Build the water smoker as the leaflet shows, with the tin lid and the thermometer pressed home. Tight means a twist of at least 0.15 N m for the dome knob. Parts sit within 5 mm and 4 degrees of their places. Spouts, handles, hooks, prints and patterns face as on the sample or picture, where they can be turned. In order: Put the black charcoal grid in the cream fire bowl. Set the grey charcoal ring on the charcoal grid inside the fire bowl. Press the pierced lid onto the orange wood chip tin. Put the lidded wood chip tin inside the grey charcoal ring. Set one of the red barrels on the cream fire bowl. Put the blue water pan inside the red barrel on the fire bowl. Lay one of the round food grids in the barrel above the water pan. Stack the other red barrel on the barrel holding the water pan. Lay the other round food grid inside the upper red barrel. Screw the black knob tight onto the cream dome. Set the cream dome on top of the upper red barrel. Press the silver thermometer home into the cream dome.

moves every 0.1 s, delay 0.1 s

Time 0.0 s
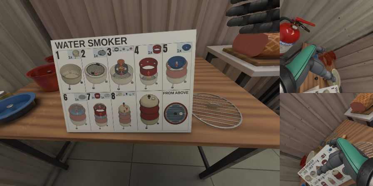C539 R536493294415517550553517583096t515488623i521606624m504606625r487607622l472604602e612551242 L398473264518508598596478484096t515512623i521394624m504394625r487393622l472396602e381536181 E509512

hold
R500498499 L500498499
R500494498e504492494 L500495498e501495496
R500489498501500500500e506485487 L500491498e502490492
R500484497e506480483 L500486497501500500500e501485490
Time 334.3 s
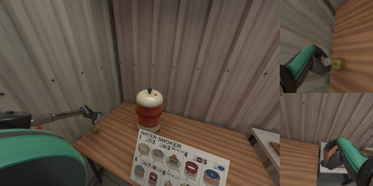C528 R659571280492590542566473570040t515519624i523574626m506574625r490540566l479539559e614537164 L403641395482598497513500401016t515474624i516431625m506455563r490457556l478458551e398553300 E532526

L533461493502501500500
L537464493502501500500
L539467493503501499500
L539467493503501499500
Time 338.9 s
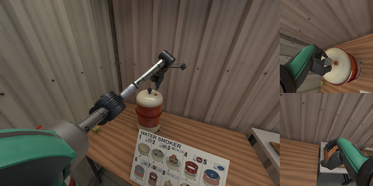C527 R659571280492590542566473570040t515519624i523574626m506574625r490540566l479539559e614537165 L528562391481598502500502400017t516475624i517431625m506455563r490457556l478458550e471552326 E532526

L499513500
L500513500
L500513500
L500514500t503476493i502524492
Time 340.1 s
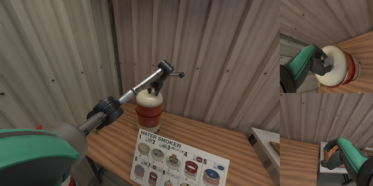C527 R659571280492590542566473570040t515519624i523574626m506574625r490540566l479539559e614537165 L529572392482598503499503400017t515475624i515431625m506455563r490457556l478458550e468557326 E532526

Lt502475492i504527491
Lt503474492i504528490
L499504500t503474491
L500502500
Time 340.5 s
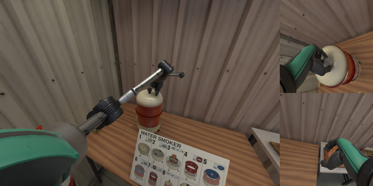C527 R659571280492590542566473570040t515519624i523574626m506574625r490540566l479539559e614537165 L528572392482598503499503400016t515474624i517431625m506455563r490457556l478458550e468557326 E532526

L500501500
L500500500
hold
L499500499
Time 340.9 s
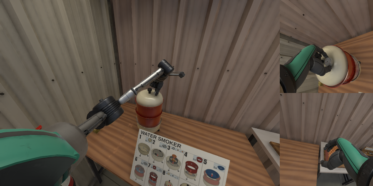C528 R659571280492590542566473570040t515519624i523574626m506574625r490540566l479539559e614537165 L528572391481598503500503400016t515474624i518431626m506455563r490457556l478458550e468557326 E532526

L499500498
L499500498
hold
hold
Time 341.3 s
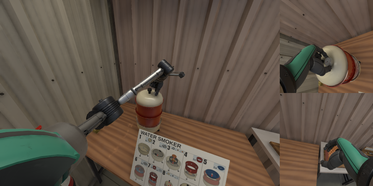C528 R659571280492590542566473570040t515519624i523574626m506574625r490540566l479539559e614537165 L528572391481598503499503400016t515474624i518431626m506455563r490457556l478458550e467557325 E532526

Lt504474491
hold
hold
L500499500
L500498500
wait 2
L500498499500499500500
L499499499500498500500
L500499500500498500500
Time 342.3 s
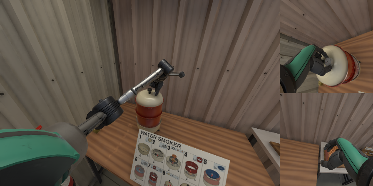C528 R659571280492590542566473570040t515519624i523574626m506574625r490540566l479539559e614537164 L528572391481598502500502400016t516474624i519431626m506455563r490457556l478458550e468557325 E532526

L500499500500497500500t505474492
L500500500500497500500
L500500500500498500500
L500500499
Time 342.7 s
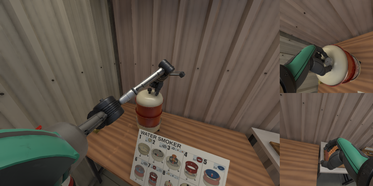C528 R659571280492590542566473570040t515519624i523574626m506574625r490540566l479539559e614537165 L528572391481598502504503400017t517475624i519432626m506455563r490457556l478458550e469557325 E532526

Lt503474492i500526491
hold
Lt503476492i502524491
Lt501479494i503521494
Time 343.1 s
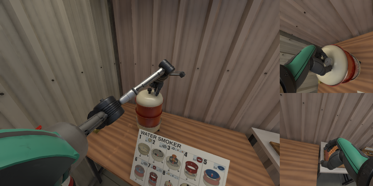C528 R659571280492590542566473570040t515519624i523574626m506574625r490540566l479539559e614537164 L528572391481598502504502400016t518475624i514432625m506455563r490457556l478458550e469557325 E532526

Lt501482495i503519494
L500500500500501500500t500484496i502517495
L500500500500502500500t500493499i501507499
Lt501500500i501500500
